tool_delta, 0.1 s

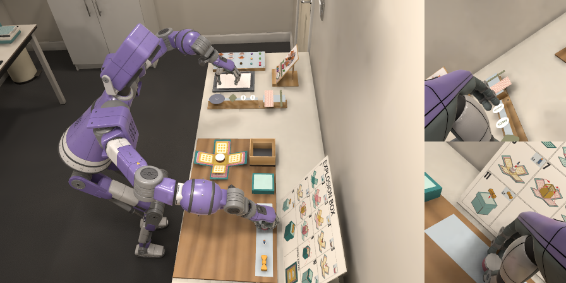R 73 1241 780, 0 100 0, 99 0 10, 22, tips 15 29 124, 24 66 126, 6 66 125, -10 40 62. L -32 1096 1478, 0 100 0, -100 0 2, 61, tips 14 -9 125, 24 -85 126, 6 -85 125, -10 -40 66. Base. Camera 1269, -7 71 70, 100 10 0

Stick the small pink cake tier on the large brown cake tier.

R508497485500500500485t501507498i499495499m500496499r500500498 L500500500500500500499t500500500i500499500m500500500r500500500 B500500500
